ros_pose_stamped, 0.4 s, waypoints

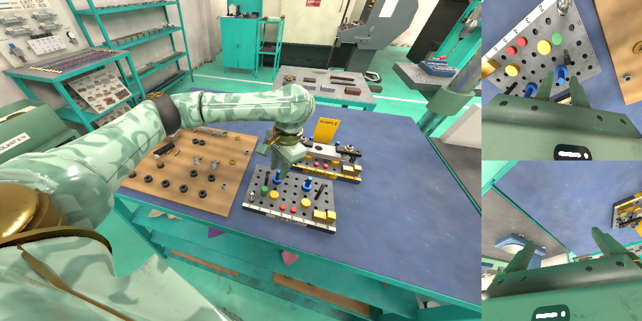R 533 -305 1059, 48 0 -87, 0 100 1, 110. L 508 135 933, 0 0 -100, 50 87 0, 32. Base. Camera 156 44 1324, 59 38 -71, 54 -84 0
right_pose: {position: {x: 0.5331, y: -0.3050, z: 1.0592}, orientation: {x: 0.001, y: 0.968, z: 0.003, w: 0.250}}
right_gripper: {position: 0.1100}
left_pose: {position: {x: 0.5081, y: 0.1349, z: 0.9327}, orientation: {x: 0.257, y: 0.966, z: -0.002, w: 0.002}}
left_gripper: {position: 0.0322}
base: {forward: 0.0000, left: 0.0000, turn_left: 0.000}

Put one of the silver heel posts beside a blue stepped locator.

right_pose: {position: {x: 0.5329, y: -0.3050, z: 1.0593}, orientation: {x: 0.001, y: 0.968, z: 0.003, w: 0.250}}
left_pose: {position: {x: 0.4821, y: 0.2000, z: 0.9763}, orientation: {x: 0.244, y: 0.970, z: -0.002, w: 0.003}}
base: {forward: -0.0002, left: 0.0000, turn_left: 0.000}
